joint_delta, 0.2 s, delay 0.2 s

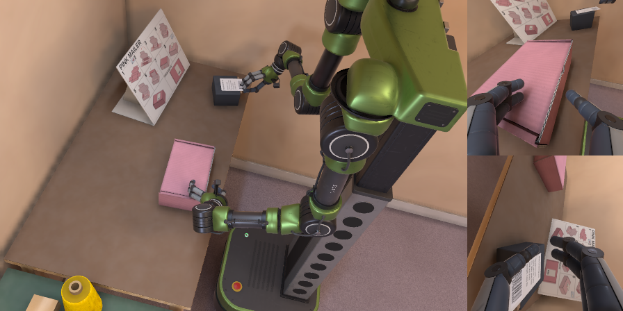R joints 74 -2 88 24 -95 -109, 324 -466 130, 74 53 -41, 33 23 91, 17, tips 0 -18 146, 12 16 146, -12 16 146. L joints 4 -13 87 53 -97 -18, 384 43 91, 44 -76 -48, -90 -36 -26, 65, tips 0 42 145, 12 -41 147, -12 -41 146. Torso joints 763. Base. Camera 303 877 1372, 0 -62 -79, -97 -19 14

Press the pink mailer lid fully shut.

R610535475507517551499t500500500i500499500m500500500 L500502497501499503498t500500500i500499500m500505500 B500500500
